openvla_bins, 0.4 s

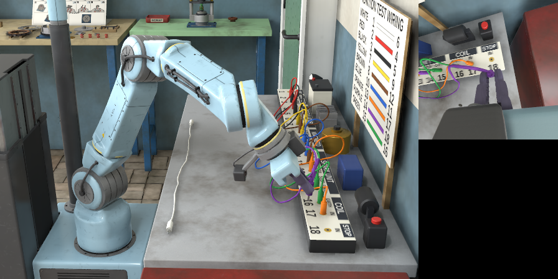R 179 81 1037, 64 72 26, -6 38 -92, 10. Base. Camera 597, -1 -93 -38

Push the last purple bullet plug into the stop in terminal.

154 157 139 126 127 124 0 128 128 128
